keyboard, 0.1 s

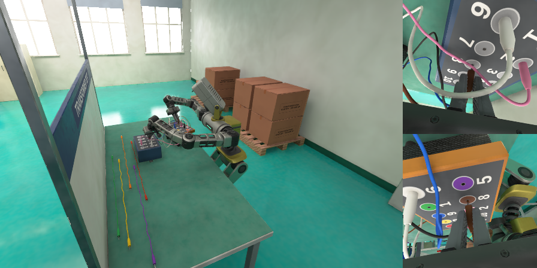R -195 697 1610, 45 77 -46, 72 0 70, 11. L -380 716 1349, -33 82 47, -82 0 -57, 10. Base. Camera 858, 1 46 89, 100 -2 0

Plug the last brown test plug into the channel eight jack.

R> f1 x11 L> f1 x10
